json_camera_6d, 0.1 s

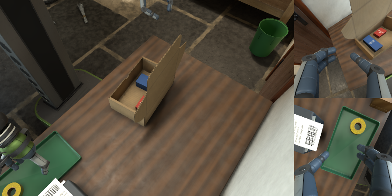R -346 204 630, -8 70 71, -97 -22 11, 69, tips 0 -44 145, 12 43 147, -12 42 147. L 56 -317 779, 55 79 27, -83 53 15, 35, tips 0 27 145, 12 -25 147, -12 -26 147. Base. Camera 745, 1 -52 -86
{"right": {"position": [-0.346, 0.204, 0.630], "rotation": [-0.230, 0.684, -0.692, -0.970, -0.220, 0.106], "gripper": 0.069, "thumb": [0.000, -0.044, 0.145], "index": [0.012, 0.043, 0.147], "middle": [-0.012, 0.042, 0.147]}, "left": {"position": [0.056, -0.317, 0.779], "rotation": [0.021, 0.309, -0.951, -0.834, 0.530, 0.153], "gripper": 0.035, "thumb": [0.000, 0.027, 0.145], "index": [0.012, -0.025, 0.147], "middle": [-0.012, -0.026, 0.147]}, "base": [0.000, 0.000, 0.000]}

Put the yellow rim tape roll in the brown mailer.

{"right": {"position": [-0.399, 0.243, 0.616], "rotation": [-0.418, 0.640, -0.645, -0.898, -0.401, 0.184], "gripper": 0.071, "thumb": [0.000, -0.044, 0.145], "index": [0.012, 0.043, 0.147], "middle": [-0.012, 0.043, 0.147]}, "left": {"position": [0.056, -0.317, 0.779], "rotation": [0.022, 0.309, -0.951, -0.834, 0.530, 0.153], "gripper": 0.035, "thumb": [0.000, 0.027, 0.146], "index": [0.012, -0.026, 0.147], "middle": [-0.012, -0.026, 0.147]}, "base": [0.000, 0.000, 0.000]}
